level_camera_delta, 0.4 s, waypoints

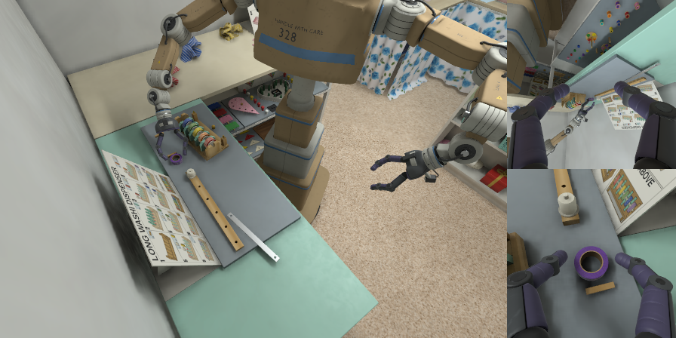R -315 822 699, 25 64 -73, -95 1 -32, 60, tips 0 -39 146, 0 38 146. L 378 668 480, -62 77 17, -27 0 -96, 57, tips 0 37 146, 0 -36 146. Base. Camera 1675, 0 80 61, 100 0 0

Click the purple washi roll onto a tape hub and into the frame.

R500520500499500501489t500505500i500495500 L500500499500500501501t500500500i500500500 B500500499
